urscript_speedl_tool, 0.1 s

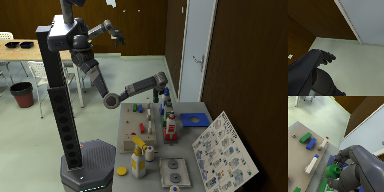R 81 782 1208, -1 100 0, 2 0 100, 30, tips 16 23 124, 24 68 125, 6 68 125, -10 43 56, -22 42 51. L -218 673 1931, 0 100 0, -59 0 -81, 96, tips 15 12 123, 21 -106 124, 4 -106 125, -13 -107 122, -28 -104 102. Base. Camera 986, 0 53 85, 100 0 0

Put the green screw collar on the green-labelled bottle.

speedl(in_tool([-0.162, -0.015, -0.124, -0.02, 0.00, -0.43]), a=5) # right
rq_move(214) # right
set_thumb([0.000, 0.000, 0.000]) # right
set_index([0.000, 0.000, 0.000]) # right
set_middle([0.000, 0.000, 0.000]) # right
set_ring([0.000, 0.000, 0.000]) # right
set_little([0.000, 0.000, 0.000]) # right
speedl(in_tool([0.000, 0.000, 0.000, 0.00, 0.00, 0.00]), a=5) # left
rq_move(0) # left
set_thumb([0.000, 0.000, 0.000]) # left
set_index([0.000, 0.000, 0.000]) # left
set_middle([0.000, 0.000, 0.000]) # left
set_ring([0.000, 0.000, 0.000]) # left
set_little([0.000, 0.000, 0.000]) # left
set_base([0.000, 0.000, 0.00])
